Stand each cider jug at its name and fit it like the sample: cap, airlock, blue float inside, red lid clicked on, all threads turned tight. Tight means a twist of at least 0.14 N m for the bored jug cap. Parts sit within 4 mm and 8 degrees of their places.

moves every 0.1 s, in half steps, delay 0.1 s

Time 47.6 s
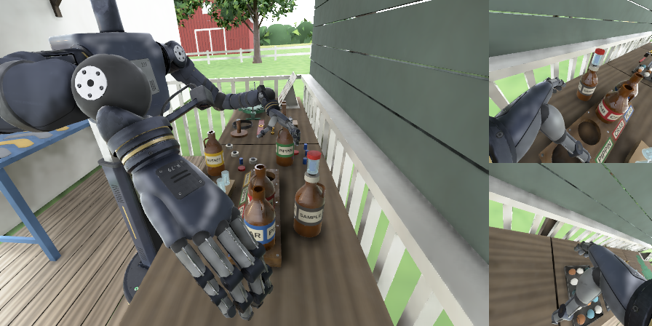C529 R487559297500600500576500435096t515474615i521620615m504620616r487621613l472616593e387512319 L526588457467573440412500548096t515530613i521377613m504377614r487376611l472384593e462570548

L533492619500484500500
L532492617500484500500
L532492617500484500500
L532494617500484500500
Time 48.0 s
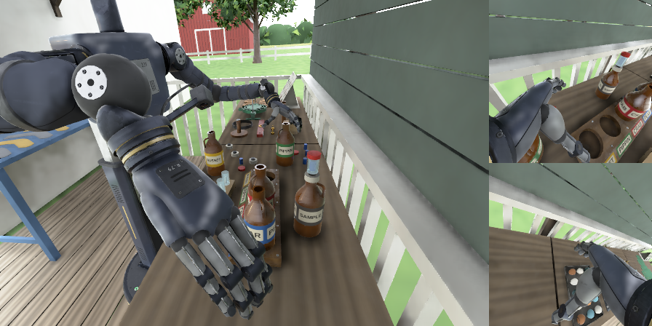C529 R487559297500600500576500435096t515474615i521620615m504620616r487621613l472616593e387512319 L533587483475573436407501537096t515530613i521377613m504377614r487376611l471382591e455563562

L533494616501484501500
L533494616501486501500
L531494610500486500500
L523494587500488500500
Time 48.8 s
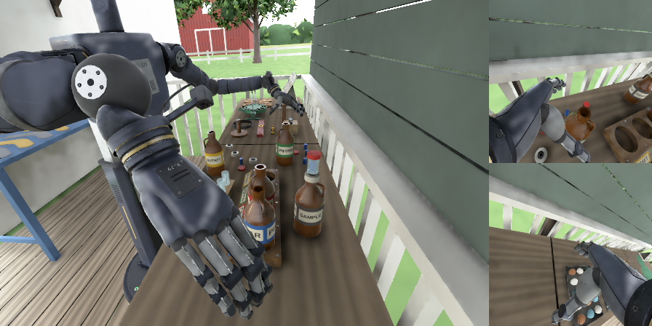C529 R487559297500600500576500435096t515474615i521620615m504620616r487621613l472616593e387512319 L544584521486573433402500520096t515530613i521377613m504377614r487376611l471382591e449556570

hold
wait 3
L501502499
L503504497
hold
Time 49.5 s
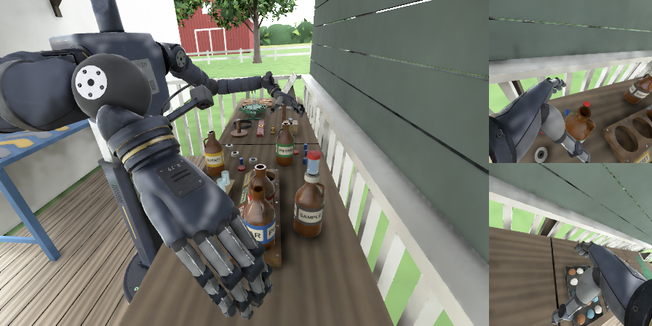C529 R487559297500600500576500435096t515474615i521620615m504620616r487621613l472616593e387512319 L544585520486573433402500520096t515530613i521377613m504377614r487376611l471382591e449556570

hold
hold
L499516499
L499536496
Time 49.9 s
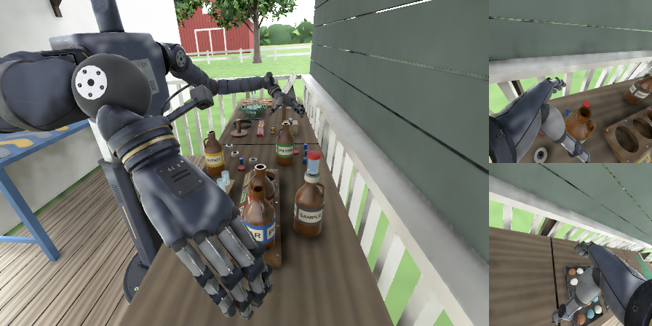C529 R487559297500600500576500435096t515474615i521620615m504620616r487621613l472616593e387512319 L545585520486573433402500520096t515530613i521377613m504377614r487376611l471382591e449556570

L499554493
L500568489
L498576480
L495576474500498497500t500496502i500504503m500503503r500505503l500505504
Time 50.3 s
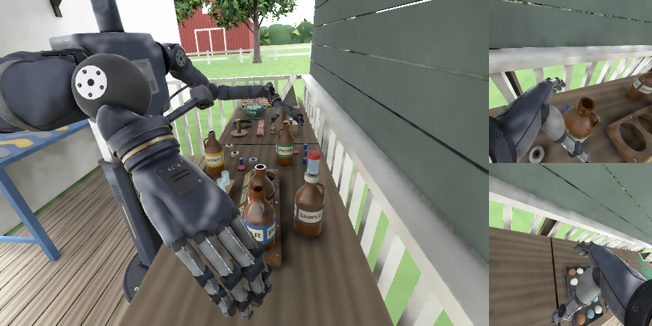C529 R487559297500600500576500435096t515474615i521620615m504620616r487621613l472616593e387512319 L544599518486573433402499520096t515530613i521377613m504377614r487376611l471382591e449561566

L493568469t500495503i500505504m500504504r500506504l500505505
L492558464500500500500i500505504
L494542470t500497502i500505504m500505504r500504503
L497528481
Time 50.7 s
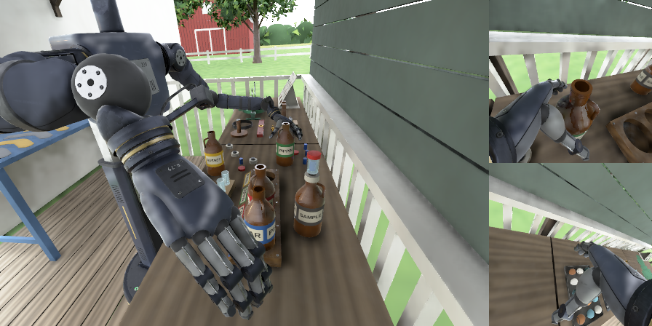C529 R487559297500600500576500435096t515474615i521620615m504620616r487621613l472616593e387512319 L543613511486573433402500520096t515525616i521382617m504381618r487382615l472387596e448569560

L499512493t500498501m500503502
L499504499t500497502i500503501
Lt500493503i500505502m500503501
Lt500499501i500506504m500505503r500504503l500504503
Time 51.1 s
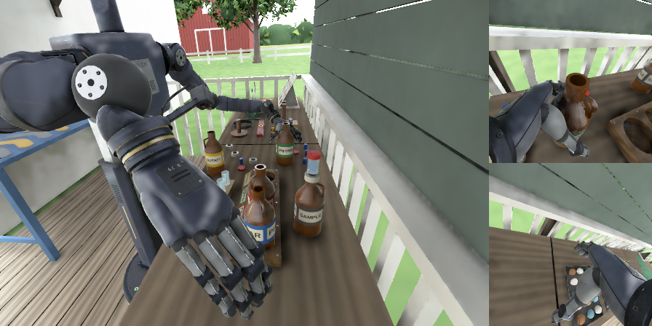C529 R487559297500600500576500435096t515474615i521620615m504620616r487621613l472616593e387512319 L543615509487573433402500520096t515522618i521386620m504384620r487384616l472387596e448571558

Lt500491505i500511506m500512505r500512505l500510507
Lt500492504i500513504m500512504r500512505
Lt500488504i500513502m500511502r500512502l501510506
Lt500488502i500497499m500511500r500511501l501509504
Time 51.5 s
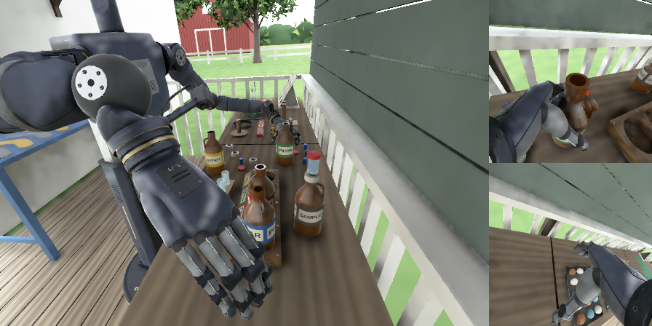C529 R487559297500600500576500435096t515474615i521620615m504620616r487621613l472616593e387512319 L543615509487573433402500520096t515513623i521398625m504397625r487396621l471396603e448571558

Lt500492501m500511500r500512500l501509504
Lt500497500m500501500r500505500l500506503
Lt500493501i500517503m500506500l500502501
Lt501471501i500529503m500511500r501505500
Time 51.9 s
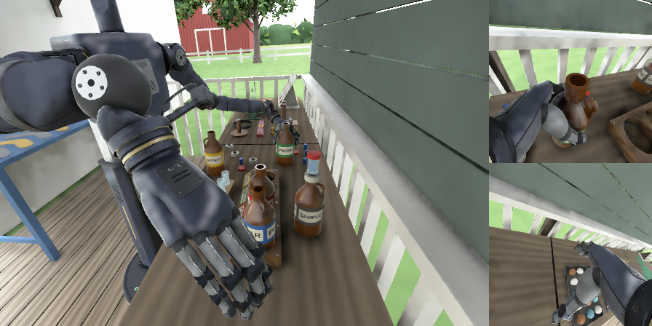C529 R487559297500600500576500435096t515474615i521620615m504620616r487621613l472616593e387512319 L543615509487573433402500520091t515505624i521393624m504402625r487405621l472406607e448571558

Lt502453496i500534501m500517499r501508501
Lt502453496i499525501r501509501
Lt503445495i499531498m500524498l500505502
Ll500507502
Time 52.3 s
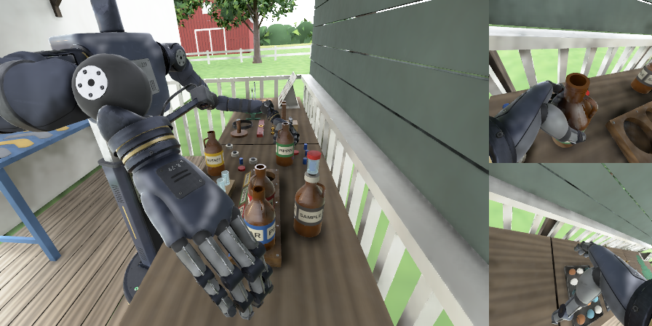C529 R487559297500600500576500435096t515474615i521620615m504620616r487621613l472616593e387512319 L543615509487573433402500520082t515502624i521405625m504404625r488406622l472406607e448571558

hold
hold
L503482500
L503464497
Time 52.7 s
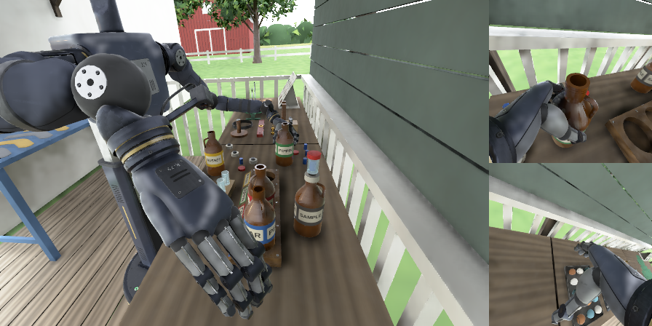C529 R487559297500600500576500435096t515474615i521620615m504620616r487621613l472616593e387512319 L542615509487573433402500520082t515503625i521406625m504404625r487406622l472413609e447571558

L499442487500502500500
L490426474499508499500
L477422451499516499500e512476519
L468434426500522500500e517482509
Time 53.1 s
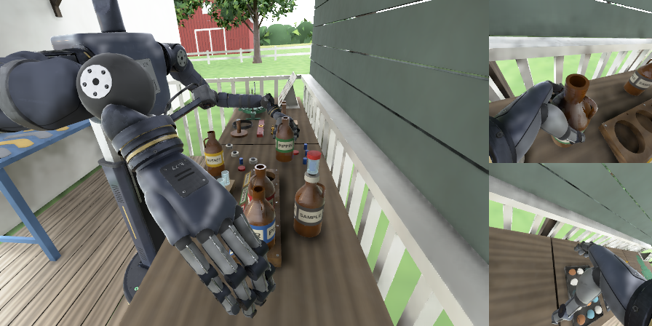C529 R488559298500600500576500435096t515474615i521620615m504620616r487621613l472616593e387512319 L541605505483573434403500524082t513502625i520405625m503404625r487406622l472413609e448568561

L465452412500526500500e523494495
L464468408500528500500e525502485
L464476408500526500500e526508478
L461480408499526499500e528510471
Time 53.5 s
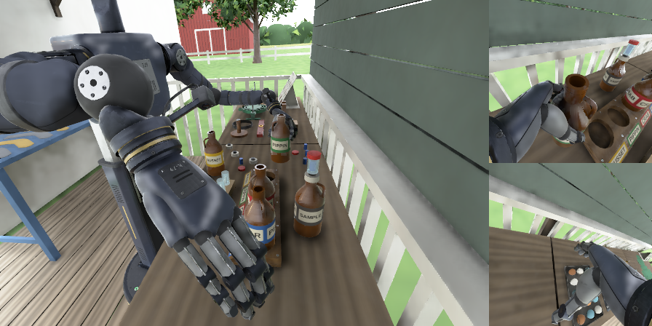C529 R487559297500600500576500435096t515474615i521620615m504620616r487621613l472616593e387512319 L533598486470573439410499543082t513502625i520405625m503404625r487406622l472413609e452566560

L459484408499528499500
L460486406500528500500
L461490405501528499500
L463494406500528497500
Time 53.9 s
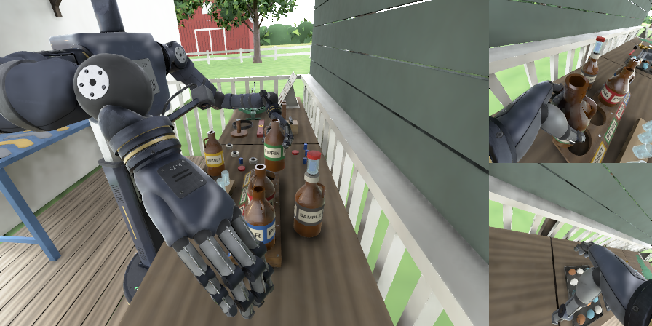C529 R487559297500600500576500435096t515474615i521620615m504620616r487621613l472616593e387512319 L524596465458573446421499561082t513502625i520405625m503404625r487406622l472413609e459570552

L461496408499528499500t506446494i500530498r501508500
L461498408500526500500
L464502414500524500500
L468506424499522499500
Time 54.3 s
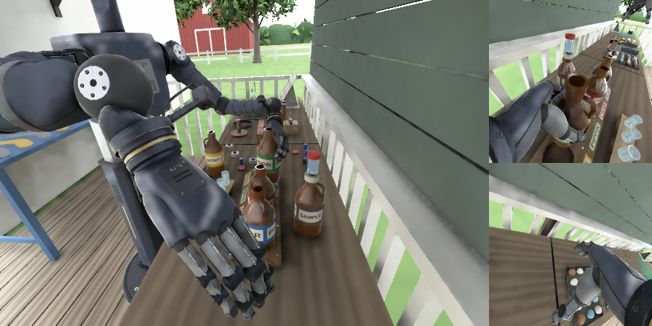C529 R487559297500600500576500435096t515474615i521620615m504620616r487621613l472616593e387512319 L515598444447573456436499576082t514502625i520405625m503404625r487406622l472413609e466574539

L475508444499516499500
L484506465500510500500
L493502487
L499496499
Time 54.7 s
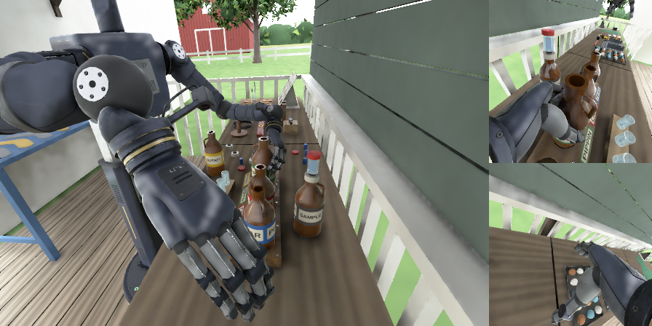C529 R487559297500600500576500435096t515474615i521620615m504620616r487621613l472616593e387512319 L510601433443573462445499583082t514502625i520405625m503404625r487406622l472413609e469576529

L500494503500500497500
hold
L499490501
hold
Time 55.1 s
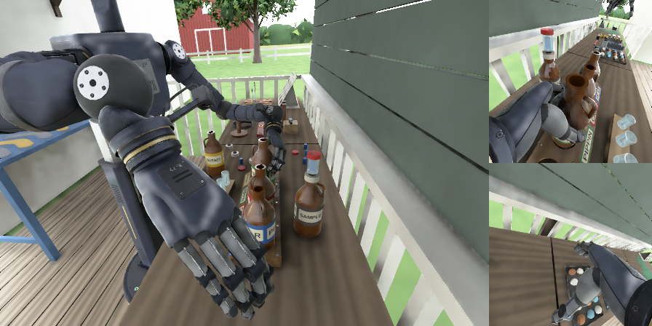C529 R487559297500600500576500435096t515474615i521620615m504620616r487621613l472616593e387512319 L510602433443573462445500583082t514502625i520405625m503404625r487406622l472413609e469576528

L500492503
L500502503
L499512501
L499518501
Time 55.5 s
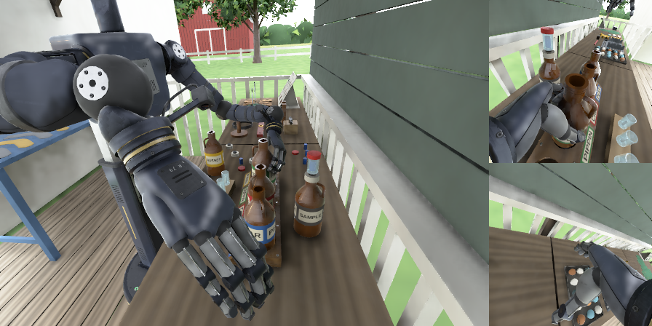C529 R487559297500600500576500435096t515474615i521620615m504620616r487621613l472616593e387512319 L510603433443573462445500583082t514502625i520405625m503404625r487406622l472413609e469577528

L499520501
L499522501
L499520501
L500514503
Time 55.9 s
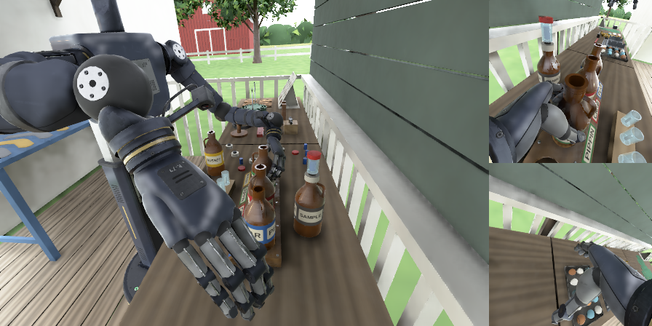C529 R487559297500600500576500435096t515474615i521620615m504620616r487621613l472616593e387512319 L510610433443573462445500583082t514502625i520405625m503404625r487406622l472413609e467578527

L500508503
L500500503i499530498m502525497
L500498503
hold
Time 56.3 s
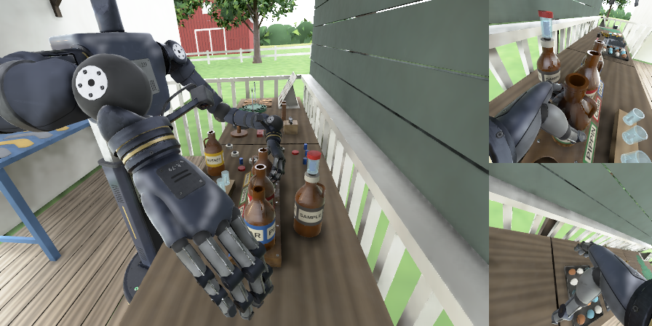C529 R487559297500600500576500435096t515474615i521620615m504620616r487621613l472616593e387512319 L510612433443573462445500583082t515502625i520405625m503404625r487406622l472413609e467579526

hold
L501494501
hold
Lt502446494r501508500
hold
L500500500t500467500i500518500m501515499r501505500
Lt500494501i500503500m500503500r500501500
Lt500501500i500499500m500499500r500499500l500499500
